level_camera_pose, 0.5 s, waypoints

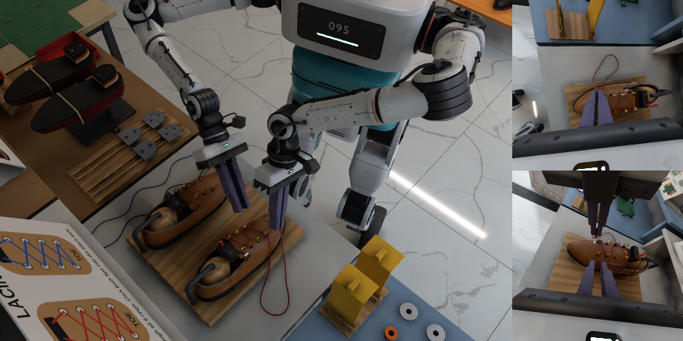R -80 967 569, 30 69 -66, -66 -36 -67, 15. L 4 957 514, -9 91 -40, -65 -36 -67, 4. Base. Camera 1071, -4 82 57, 100 4 0
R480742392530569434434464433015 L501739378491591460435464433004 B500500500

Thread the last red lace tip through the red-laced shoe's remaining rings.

R481744390 L495741379493590458434464434000
